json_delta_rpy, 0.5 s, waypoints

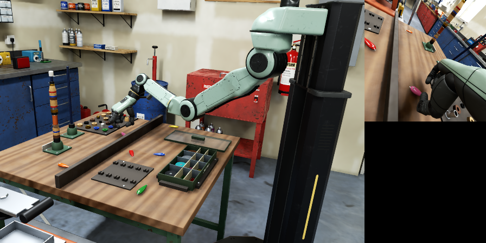R 658 -374 39, 0 0 -100, 87 49 0, 16, tips 22 32 128, 23 80 130, 8 53 90, -13 48 80. Base. Camera 408 1052 562, -4 -95 -32, -100 2 5

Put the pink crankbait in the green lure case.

{"arm": {"position": {"x": -7.6, "y": 11.4, "z": -35.5}, "grip": 0.12, "thumb": {"thumb_x": 0.0, "thumb_y": 2.1, "thumb_z": -0.5}, "index": {"index_x": 0.0, "index_y": -1.5, "index_z": 0.0}, "middle": {"middle_x": 0.0, "middle_y": 0.1, "middle_z": -0.4}, "ring": {"ring_x": 0.0, "ring_y": 0.0, "ring_z": 0.1}}}
